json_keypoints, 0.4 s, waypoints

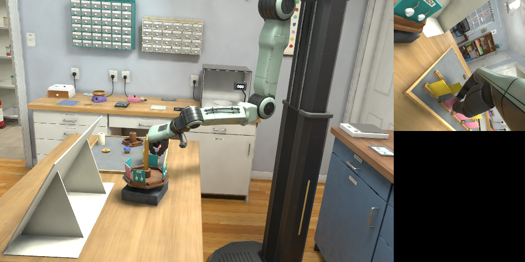R 535 -3 60, -1 -48 -87, 96 -25 13, 0, tips 20 46 149, 22 67 151, 8 53 89, -14 49 80. Base. Camera 639 1329 601, -19 -93 -31, -98 18 6
{"arm": {"points": [535.6, 55.6, 165.1, 524.9, 0.0, 58.8, 544.1, -5.0, 61.4], "thumb": [19.7, 46.4, 149.4], "index": [22.1, 66.8, 150.7], "middle": [8.2, 52.7, 89.2], "ring": [-13.6, 48.6, 79.7]}, "base": [0.0, 0.0, 0.000]}

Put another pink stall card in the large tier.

{"arm": {"points": [534.6, 57.1, 180.4, 524.4, 1.4, 74.1, 543.6, -3.4, 76.7], "thumb": [20.6, 56.6, 145.6], "index": [23.5, 57.5, 147.5], "middle": [8.2, 52.7, 85.2], "ring": [-13.6, 48.6, 76.1]}, "base": [-0.1, 0.0, 0.000]}
